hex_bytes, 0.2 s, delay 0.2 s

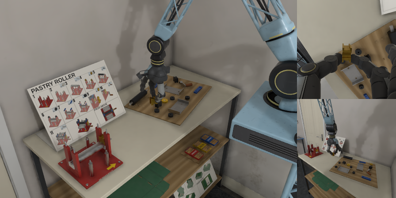R 31 710 1180, -3 100 5, -42 -6 91, 12, tips 0 -19 175, 30 95 176, 0 16 177, -30 94 176. Camera 1707, 0 52 85, 100 1 0

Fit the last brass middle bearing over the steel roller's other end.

A4069F7757F47FF987FFF800800800800800800800800800800800800
